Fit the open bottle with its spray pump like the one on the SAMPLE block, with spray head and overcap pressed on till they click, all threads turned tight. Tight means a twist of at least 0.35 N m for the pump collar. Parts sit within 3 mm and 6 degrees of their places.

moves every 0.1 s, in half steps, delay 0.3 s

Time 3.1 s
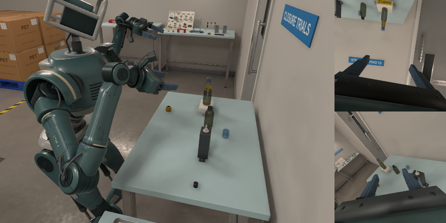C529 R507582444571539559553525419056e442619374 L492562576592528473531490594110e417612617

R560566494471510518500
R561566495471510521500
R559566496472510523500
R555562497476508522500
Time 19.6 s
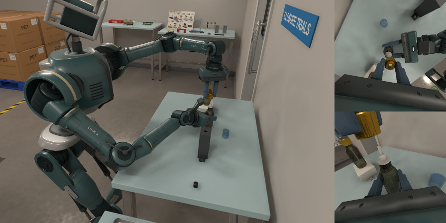C529 R555644499573531561564500423039e462634414 L551615496500600500403500476029e505568555

L500500500
hold
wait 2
L501504502
L504508502
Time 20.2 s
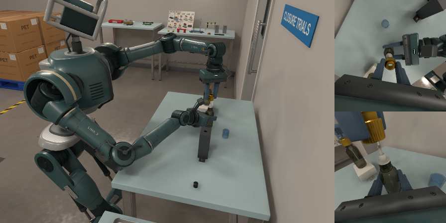C529 R555644499573531561564500423039e462634414 L551616495500600500403500475029e505569554

L504512502
L503512500
L501512502
L501512502
L501510502
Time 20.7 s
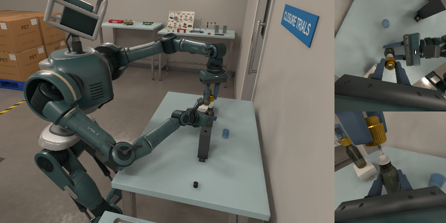C529 R555644499573531561564500423039e462634414 L552618496500600500403500475029e506570554

L502510499
L500512500
L500512500
L500510500
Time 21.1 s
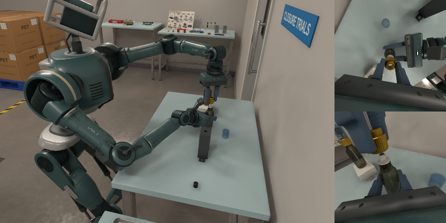C529 R555644499573531561564500423039e462634414 L552620496500600500403500475029e506570554

L500510500500502500500
L500512500500516500500
L500512500498530501500
L501510502498536501500
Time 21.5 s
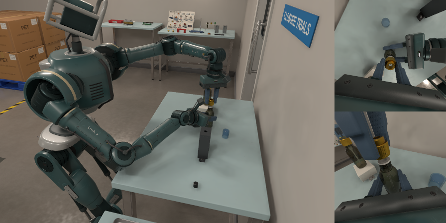C529 R555644499573531561564500423039e462634414 L552623496500600500403500475029e506572555

L501508502500536500500
L500508500500536500500
L500510500500536500500
L500512500500536500500
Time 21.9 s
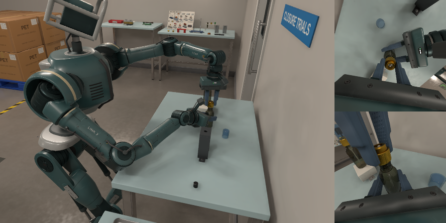C529 R555644499573531561564500423039e462634414 L552625496499600500400499493029e506573555

L500510500500536500500
L500508500500536500500
L500508500501538502500
L500512500501538502500
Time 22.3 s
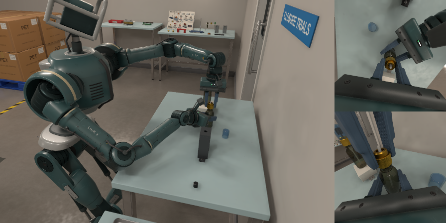C529 R555643499573531561564500423039e462634414 L553628496500600500403500524029e507575556

L498516501501536502500
L500500500500494500500
hold
hold
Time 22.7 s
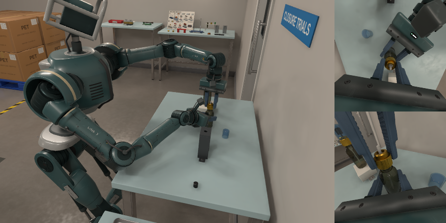C529 R555644499573531560564500423039e462634414 L553628496500600500412500547029e507575555

L500500500500500500500
hold
hold
L500502500500546500500
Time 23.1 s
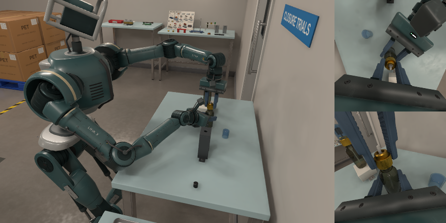C529 R555644499573531561564500423039e462634414 L553628496500600500411500545029e507575555

L500502500500592500500
L500504500501606502500
L500504500501608502500
L500504500500608500500
L498504501500608500500
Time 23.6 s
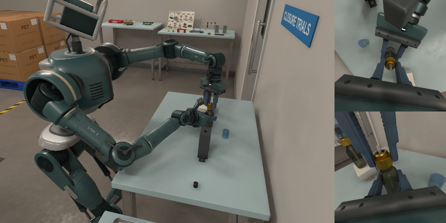C529 R555644499573531560564500423039e462634414 L553628496500600500438500579029e507576555

L500504503501608502500
L501504502501610502500
L501504502501608502500
L500504503500608500500
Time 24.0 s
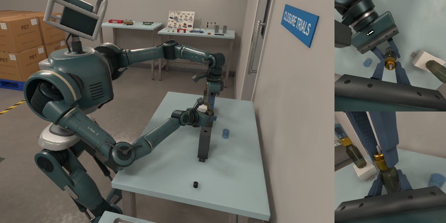C529 R555644499573531560564500423039e462634414 L553628496501600500525500597029e507578556

L500504503500608500500
L501504502501608502500
L501504502501608502500e498498501
L502504503500610500500
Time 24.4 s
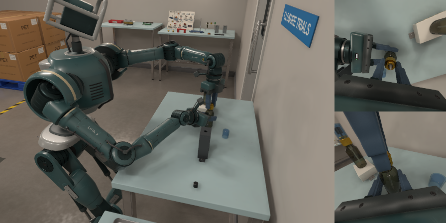C529 R555644499573531560564500423039e462634414 L553628496501600499588500548029e507579556

L502504503500610500500
L502504503501608502500
L502504503501606502500
L502504503500608500500
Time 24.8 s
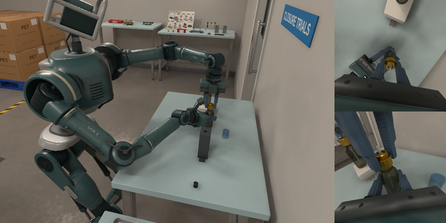C529 R555644499573532560564500423039e462634414 L553628496500600499595499467029e507579556

L502504503500608500500
L502504503502608499500
L503504500502608499500
L503504500500608500500
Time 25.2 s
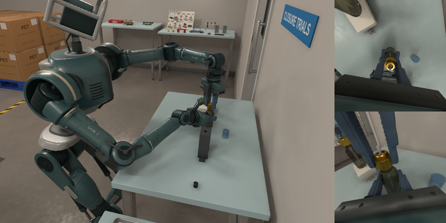C529 R555644499573532560564500423039e462634414 L553628496500600499550499414029e507580556

L503504500500608500500
L501504502500600500500
L503504500502564499500
hold
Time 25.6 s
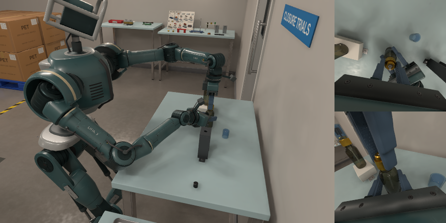C529 R555644499573531560563500423039e462634414 L553628496500600499462499408029e507581556

hold
L501504502500500500500
hold
hold
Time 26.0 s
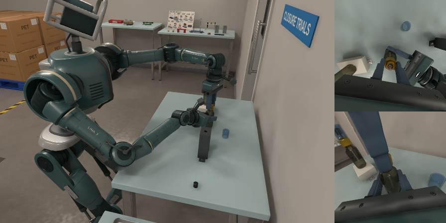C529 R555644499573531560563501423039e462634414 L553628496500600499437499422029e507582556

L500500500500500500500
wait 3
L502500499500500500511
hold
L500500500
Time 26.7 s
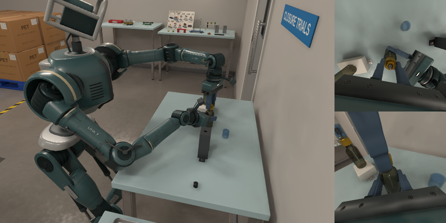C529 R555644499573531561564500423039e462634414 L552628496500600499436499423029e507582556

hold
L500500500500496500500
L500502500500462500500
L500502500500422500500
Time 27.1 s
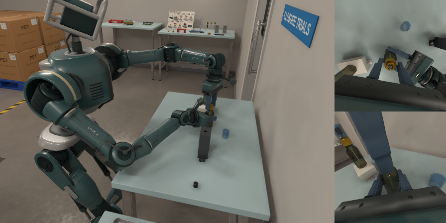C529 R555644499573531561564500423039e462634414 L553628496500600499436499423040e507582556

L501502502501400502500
L501502502501396502500
L500500500500396500500
L499500498500396500500
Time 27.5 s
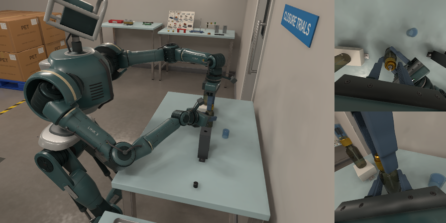C529 R555644499573531561564500423039e462634414 L553629496499600499480499402040e507582556

L500500500500396500500
L500500500500396500500
L500500500500396500500
L500500500500396500500
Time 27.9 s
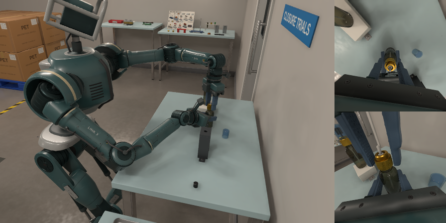C529 R555644499573531561564500423039e462634414 L553629496499600499547499412040e507582556

L500500500500394500500
L500500500500394500500e500492500
L500500500500396500500
L500498500500396500500
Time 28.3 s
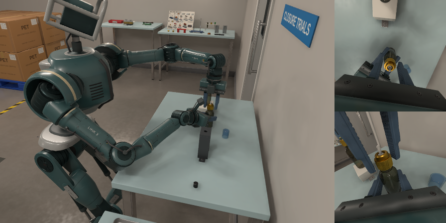C529 R555644499573531561564500423039e462634414 L553629496500600499596500471040e507581556

R500502500 L500500500500396500500
L502500499500396500500
L500500500500396500500
L500500500500396500500
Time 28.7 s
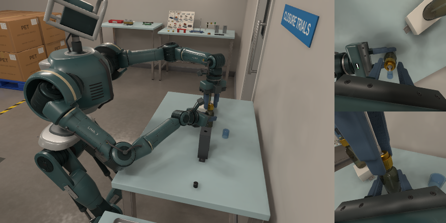C529 R555644499573531561564500423039e462634414 L553629496500600498588501548040e507580556

L500500500498396501500
L500500500498394501500e498490501
L500500500500394500500
L501500502501396502500
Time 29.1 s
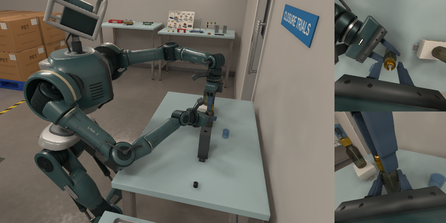C529 R555644499573531561564500423039e462634414 L553629496500600498518502598040e507580556

L500500500501396502500
L500500500500396500500
L500500500500396500500
L501502502500396500500
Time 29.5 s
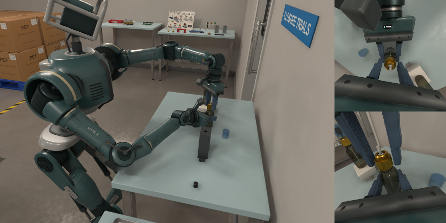C529 R555644499573531561564500423039e462634414 L553629496500600498451501587040e507578556

L500500500500396500500
L500500500500398500500
L500500500501430502500
L500500500501472502500
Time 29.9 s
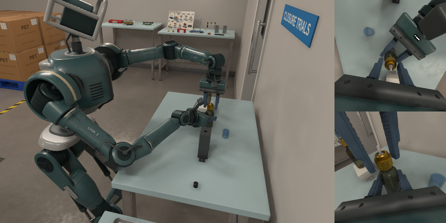C529 R555644499573531561564500423039e462634414 L553629496501600499402501517040e507578556

hold
hold
L502500499500500500492
hold
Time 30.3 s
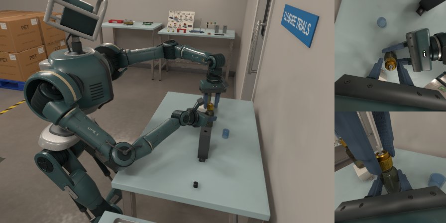C529 R555644499573531561564500423039e462634414 L553629496500600500401500486040e507577556

L500500500500500500492
L500500500500500500492
hold
hold
L501500502499516498492
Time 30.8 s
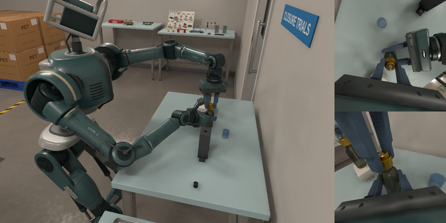C529 R555644499573531561564500423039e462634414 L553629496500600500401500486029e507577555

L501502502499556498500
L500502500500588500500
L502502499500600500500
L502502499500600500500
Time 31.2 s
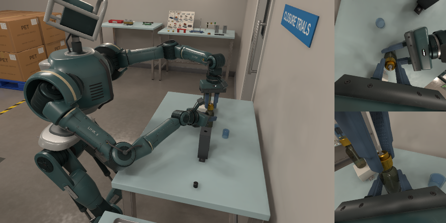C529 R555644499573531560564500423039e462634414 L553629496500600499400500496029e507577556

L500502500499600498500
L500502500499602498500
L500502500500602500500
L500502500500600500500
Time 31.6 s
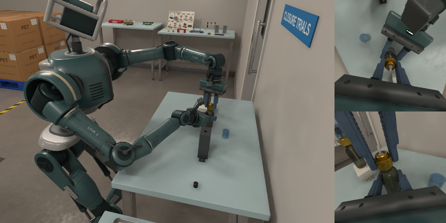C529 R555644499573531560564500423039e462634414 L553629496500600499430501572029e507579556

L500502500498600501500e498496504
L500502500498602501500
L500502500500602500500
L500502500500600500500
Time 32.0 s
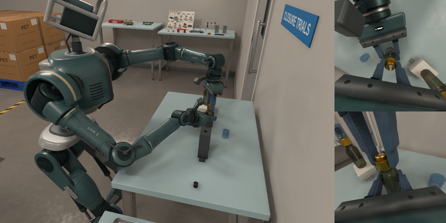C529 R555644499573531560564500423039e462634414 L553629496500600499489501599029e507580556

L501502502498600501500
L501502502498602501500
L501502502500602500500
L501502502500600500500
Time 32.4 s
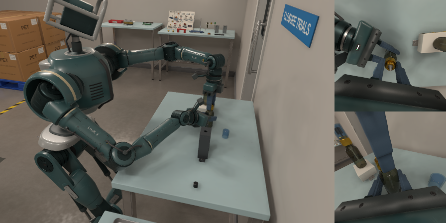C529 R555644499573531560564500423039e462634414 L553629496500600499561501579029e507579556

L501502502500600500500
L501502502500600500500
L501502502500602500500
L501502502500602500500
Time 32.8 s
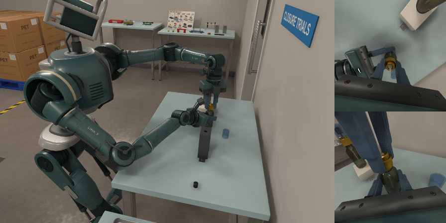C529 R555644499573531560564500423039e462634414 L553629496500600499599500515029e507581556

L501502502500602500500
L501502502500600500500
L501502502500600500500
L501502502500598500500
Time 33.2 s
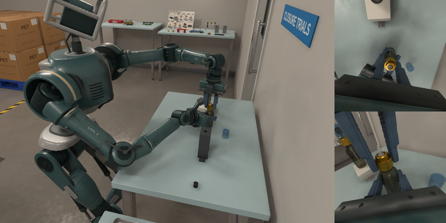C529 R555644499573531560564500423039e462634414 L552629496500600499576500434029e507582556

L503500500500586500500
L503500500500566500500
L501500502500536500500
hold
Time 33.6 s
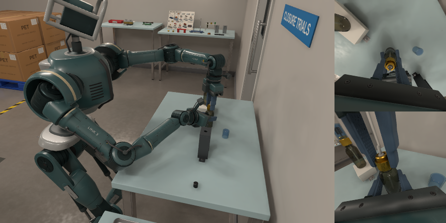C529 R555644499573531560563500423039e462634414 L553629496499600499522499402029e507582556

hold
hold
L501502502502520499500
L501502502502536499500
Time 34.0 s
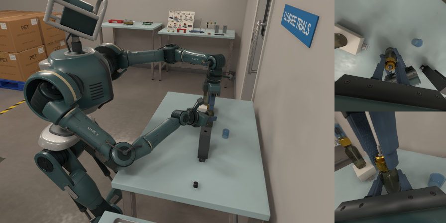C529 R555644499574531560563500422039e462635414 L553629496499600499500499400029e508582556

L503502500500528500500
L503502500500512500500
hold
hold
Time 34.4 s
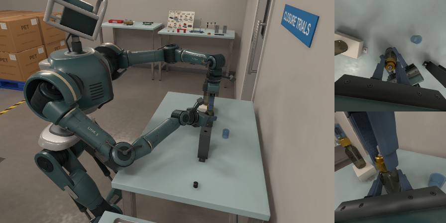C529 R555644499574531559563500422039e462635414 L553629496499600499485499401029e508582556

R500500500500500500500 L500500500500500500500
hold
hold
hold
R500500500500500500520 L500500500500500500520
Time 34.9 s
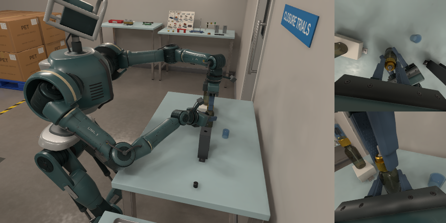C529 R555644499575531559562500422039e461635415 L553629496499600499484499401029e508583556

hold
hold
hold
hold
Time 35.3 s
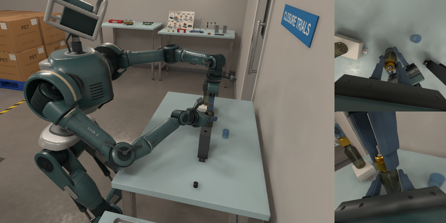C529 R555644499575531559562500422054e461635415 L553629496499600499484499401041e508583556

hold
L500490500502502499500
L500466500503504498500
R500500500 L501446502
L504436505499500498500
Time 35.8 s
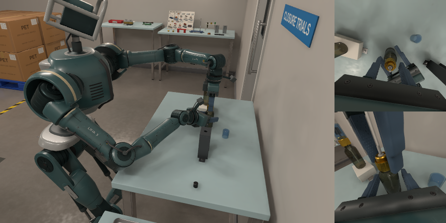C529 R555644499574531559562500422059e461635415 L553629496499600499484499401049e508582556

R499490498498498504500 L508440514493500500500
R493466498493496510500 L513456528484500499500
R489440495486498518500 L519474540475500496500
R487418492480500524500 L525486548468500496500
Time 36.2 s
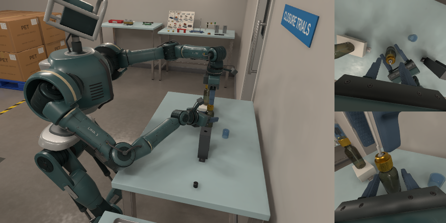C529 R555644499574532559562500422059e462634414 L553617497501600499482499402049e507576555

R485410489478500528500 L529490553466500498500
R484416485480500527500 L528492556465500496500
R483432473485502521492 L528492556463500497500
R482452451489508513500 L528490556463500497500
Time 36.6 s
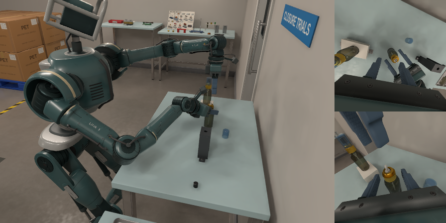C529 R554632498569545556563500422059e468624412 L557612504503598482482483403049e505578565

R479470426493514510500 L526490550468500496500
R475480407494518509492 L521492539475500496500
R472484394496520508500 L516494528482500499500
R472490390496520505493 L509496516490500500500
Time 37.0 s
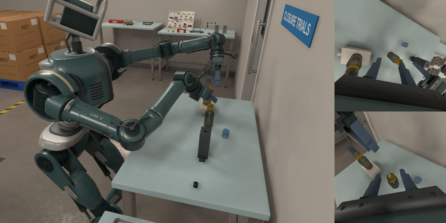C529 R550616491562562548561501421051e473610410 L564610517505590456482458411049e500583579

R470496388496520505500
R469502389496522508500 L500500500500500500500
R470504391497522510500
R470506391499520508500e449492436
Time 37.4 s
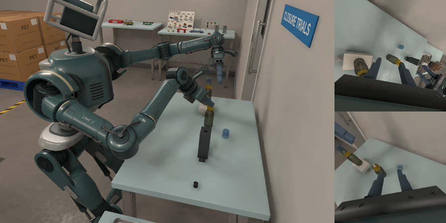C529 R543612466565567535547501412036e465608392 L567608524506582444481446418049e498586583

R470512391498520507500
R470522391496522508500 L500500500
R471534395497520510500
R473546401499518508500
